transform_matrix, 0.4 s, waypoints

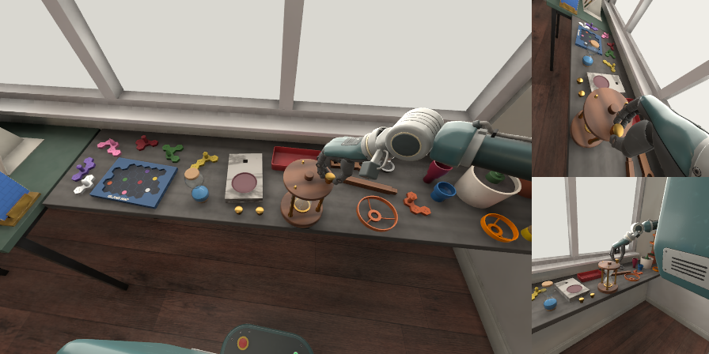R 500 -91 201, -2 1 -100, 55 83 0, 19, tips 17 30 124, 24 64 126, 6 64 125, -10 41 58, -21 41 53. Base. Camera 126 9 664, 59 11 -80, 18 -98 0
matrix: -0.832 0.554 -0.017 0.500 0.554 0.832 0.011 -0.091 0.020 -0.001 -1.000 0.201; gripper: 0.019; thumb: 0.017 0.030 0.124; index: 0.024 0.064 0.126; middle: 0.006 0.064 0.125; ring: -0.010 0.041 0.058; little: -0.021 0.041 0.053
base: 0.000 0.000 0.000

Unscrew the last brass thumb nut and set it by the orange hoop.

matrix: -1.000 -0.014 -0.015 0.502 -0.014 1.000 0.000 -0.091 0.015 0.000 -1.000 0.202; gripper: 0.004; thumb: 0.014 0.041 0.121; index: 0.023 0.058 0.124; middle: 0.006 0.060 0.124; ring: -0.010 0.041 0.056; little: -0.021 0.041 0.052
